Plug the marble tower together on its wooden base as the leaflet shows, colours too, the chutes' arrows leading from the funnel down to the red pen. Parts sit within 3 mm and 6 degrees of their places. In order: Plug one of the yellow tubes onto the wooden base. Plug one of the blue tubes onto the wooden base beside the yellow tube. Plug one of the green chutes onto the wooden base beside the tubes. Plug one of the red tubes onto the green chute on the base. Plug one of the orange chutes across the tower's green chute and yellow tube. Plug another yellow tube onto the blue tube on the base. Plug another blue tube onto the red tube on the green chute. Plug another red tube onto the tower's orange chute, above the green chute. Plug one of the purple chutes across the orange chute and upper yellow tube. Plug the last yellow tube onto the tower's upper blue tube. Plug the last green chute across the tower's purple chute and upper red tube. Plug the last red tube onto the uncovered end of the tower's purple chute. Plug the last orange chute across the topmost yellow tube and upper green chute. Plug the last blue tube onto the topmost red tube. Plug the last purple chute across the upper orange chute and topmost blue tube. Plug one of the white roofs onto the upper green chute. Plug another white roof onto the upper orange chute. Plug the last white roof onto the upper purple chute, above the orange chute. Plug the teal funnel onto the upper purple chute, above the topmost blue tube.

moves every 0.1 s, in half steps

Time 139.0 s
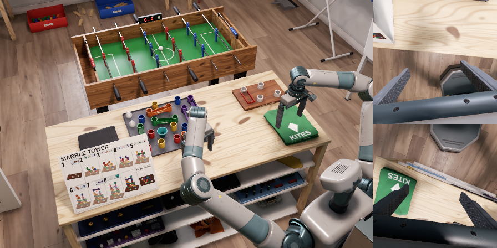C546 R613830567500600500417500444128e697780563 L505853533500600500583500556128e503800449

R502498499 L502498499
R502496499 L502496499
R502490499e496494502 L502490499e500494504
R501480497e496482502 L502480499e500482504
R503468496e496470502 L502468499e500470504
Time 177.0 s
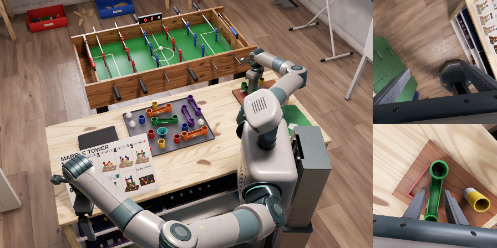C546 R591892691500600500564500577043e628804617 L419783409500600500502500600128e486730359

R502438499
R500416496e511462499
R485410483500496500500e513460496
R465422466500494500500e514468493
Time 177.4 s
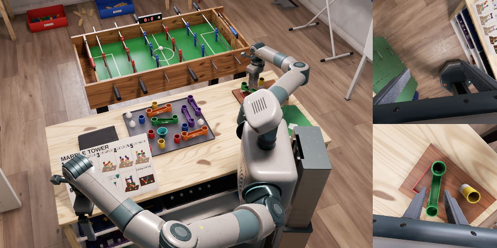C546 R591880690500600500564500577043e630798616 L419783409500600500502500600128e486731359

R433446439500488500500e514474491
R404470418500484500500e505484497
R385490400500480500500e495492504
R379502394498480501511e486498511
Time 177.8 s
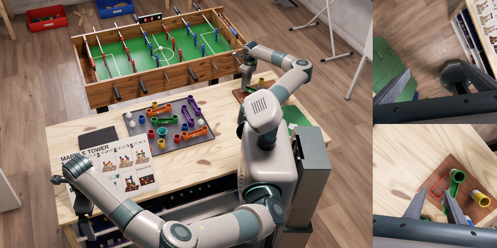C546 R576873679500600501557499582043e631794615 L419783409500600500502500600128e486731359

R378508390498480501500e476504519
R378510390498480501500e464504526
R376510391498480501500e454504533
R376508391498480501500e443504539
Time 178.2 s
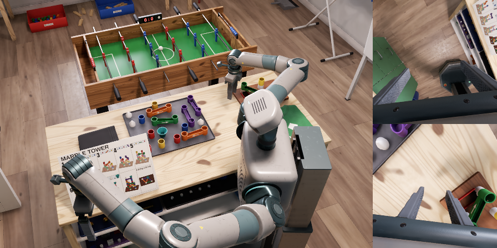C546 R554875661500600501547499588054e627794619 L419783409500600500502500600128e486731359

R376510391498480501500e434508543
R377508393498480501500e423506547
R377510393498480501500e406506550
R377508393498480501500e394498552
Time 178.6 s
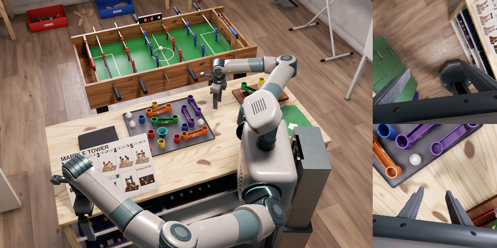C546 R532877644501600501536499593054e614795627 L419783409500600500502500600128e486731359

R377508393499480503500e384496550
R379508392499478503500e372492547
R379508392498480501500e356490543
R379508392498480501500e347488537
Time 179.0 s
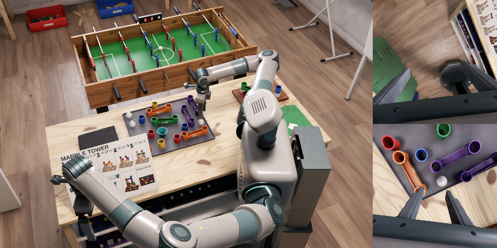C546 R510879626500600501524499597054e593794636 L419783409500600500502500600128e486730359

R379510392498480501500
R379512394498480501500
R387518399499480503500
R401526410501482502500
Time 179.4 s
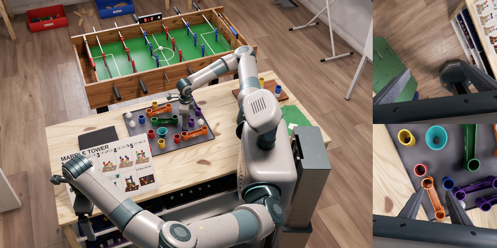C546 R488881609500600500513500599054e564791641 L419783409500600500502500600128e486730359

R428530435501488502500
R458530458
R482520482498498501500
hold
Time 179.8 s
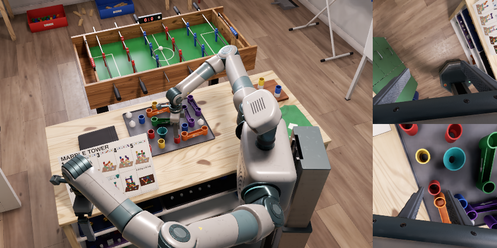C546 R478887601500600501508499600054e548790640 L419783409500600500502500600128e487730359

hold
hold
hold
R502510499
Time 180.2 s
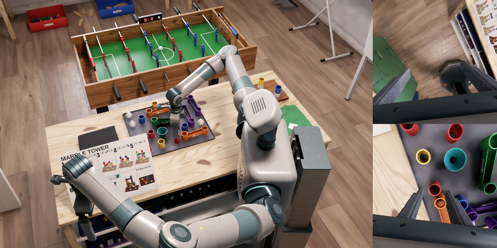C546 R478887601500600500507500600054e547790640 L419783409500600500502500600128e487730359

R504526498
R504548498
R502560499
R501560497
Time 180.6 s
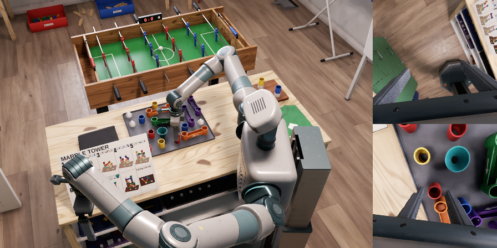C546 R478894601500600500507500600054e545791639 L419783409500600500502500600128e487730359

R502548499
R501528497
R504514498501500502460
R502502499501500502460
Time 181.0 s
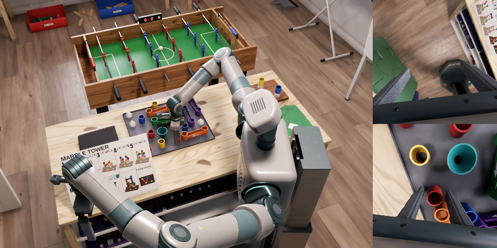C546 R478901601500600500507500600043e542792639 L419783409500600500502500600128e487730359

R504500498500500500460
R502498499500500500490
R502496499500500500490
R502484499500500500490
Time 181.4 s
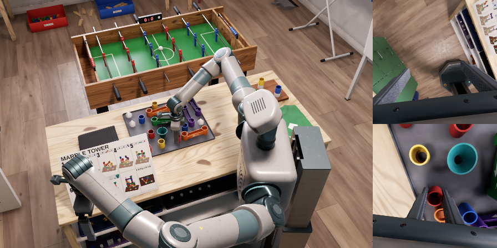C546 R478901601500600500507500600034e542793639 L419783409500600500502500600128e487730359

R502464499
R501430497
R504404498
R513396509
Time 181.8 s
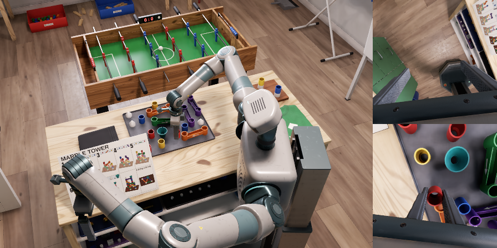C546 R478889601499600500507500600034e546791640 L419783409500600500502500600128e487730359

R527408524
R556428555
R581446580e628512502
R602464604
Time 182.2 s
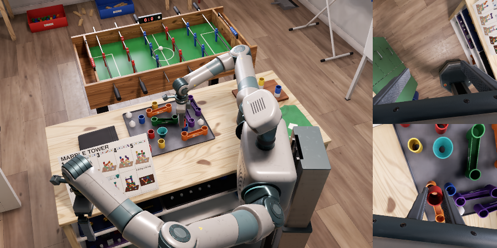C546 R488877611500600500507500600034e562790641 L419783409500600500502500600128e487730359

R612478610
R615488613
R614490616e638520473
R614488616e626518467
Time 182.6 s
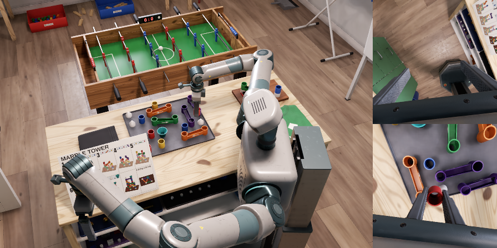C546 R508875630499600499507501600034e589794637 L419783409500600500502500600128e487730359

R614488616e616514464
R614488616e604506463
R614490616e589504463
R614490616e576502465
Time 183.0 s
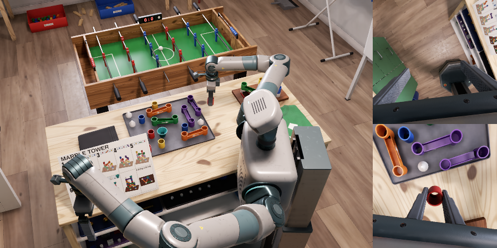C546 R528873649499600499507501600034e608797630 L419783409500600500502500600128e486731359

R614490616e567498468
R614488616e553498472
R614488616e540496478
R614488616e530496483
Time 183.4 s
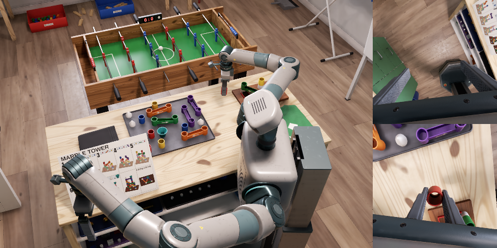C546 R548872669499600499507501600034e619797624 L419783409500600500502500600128e486731359

R614490616e521496488
R612490617e510498493
R611492615e498494501
R606500608e485500510
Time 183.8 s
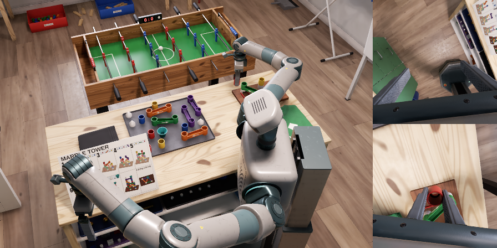C546 R568871688499600499507501600034e621796622 L419783409500600500502500600128e486730359

R595510599
R568518571
R542524544
R519518520
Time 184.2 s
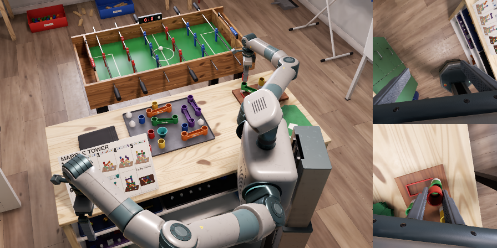C546 R580874700500600499507501600034e618797624 L419783409500600500502500600128e486730359

hold
hold
hold
hold
R499512498
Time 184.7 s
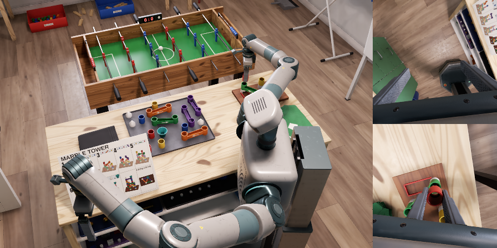C546 R580875701500600500507500600034e617797625 L419783409500600500502500600128e486730359

R497526499501500502500
R497532499
R499530498
R499522498
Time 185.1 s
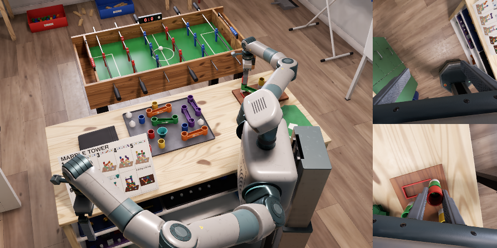C546 R579880701500600500507500600034e617799625 L419783409500600500502500600128e486730359

R501518497
hold
hold
hold
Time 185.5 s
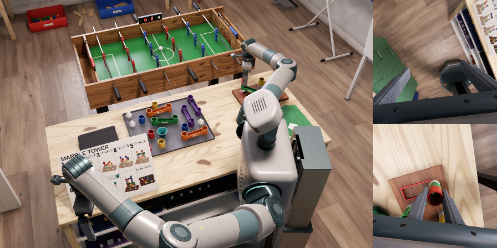C546 R579882701499600500507500600034e616800625 L419783409500600500502500600128e486730359

hold
R502500499500500500520
hold
R502496499
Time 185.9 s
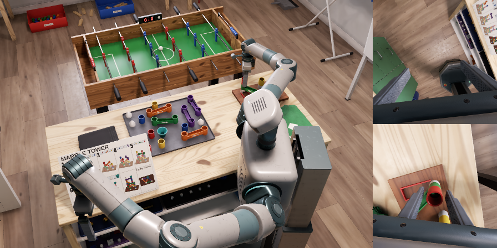C546 R579882701500600500507500600054e616800625 L419783409500600500502500600128e486730359

R501490497e500506500
R503480496
R503466496
R504438498
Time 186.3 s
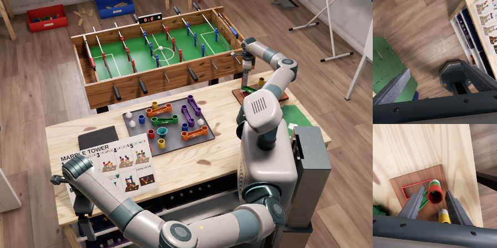C546 R579879701500600500507500600054e617800625 L419783409500600500502500600128e486731359

R499416494
R484414477500498500500e513468496
R467430454500494500500
R440460422500490500500
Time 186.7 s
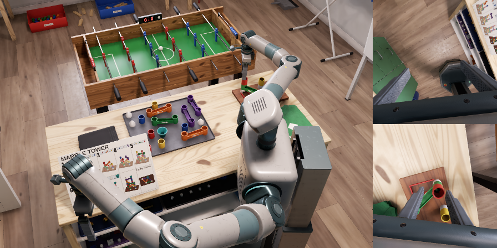C546 R576866696500600501505499600054e620794624 L419783409500600500502500600128e486730359

R421486396500486500489
R407506378498484501500e517504489
R401518370498484501500e510510493
R399524369498484501500e495514503
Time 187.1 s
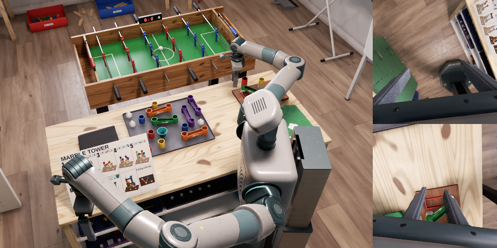C546 R559867677500600501496499600043e624794621 L419783409500600500502500600128e486731359

R399526369498484501500e483510511
R399528369496482502500e474514515
R399528369496482502500e462510523
R396526368496482502500e450508529
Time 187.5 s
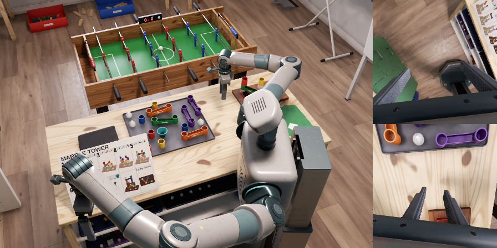C546 R541871656500600501486499599043e620795623 L419783409500600500502500600128e486730359

R398528367498484501500e439506534
R398524367498484501500e425504539
R399526369498484501500e407498543
R399526369498482501500e393494545
